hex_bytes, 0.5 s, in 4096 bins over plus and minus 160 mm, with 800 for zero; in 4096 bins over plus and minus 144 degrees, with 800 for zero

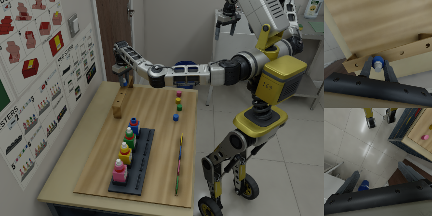R 373 604 1388, 0 100 0, -82 0 -57, 110. L -188 785 1155, 0 100 0, -61 0 -79, 31. Base. Camera 899, 1 64 77, 100 -2 0

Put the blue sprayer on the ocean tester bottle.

8008008008008008000008DB8A12DC7FB801729CEB800800800
